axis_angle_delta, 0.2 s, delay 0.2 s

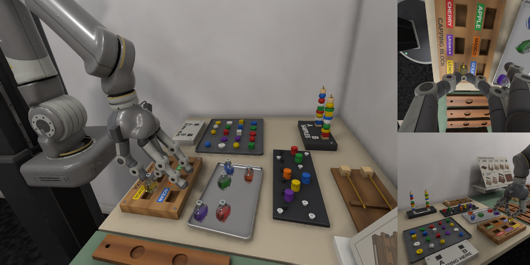R 374 -122 88, 6 0 -100, 99 -8 6, 6, tips 0 -16 175, 30 96 176, 0 14 178, -30 102 174. Base. Camera 606 -521 391, -20 88 -43, 98 17 -11

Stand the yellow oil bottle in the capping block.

position: -1.2 -0.1 -0.1; rotation: 0.00 0.00 -1.00 1.0; gripper: 0.0; thumb: 0.0 1.4 -0.6; index: 0.0 0.0 0.0; middle: 0.0 -2.1 -1.0; ring: 0.0 0.6 -0.5
base: 0.0 0.0 0.0
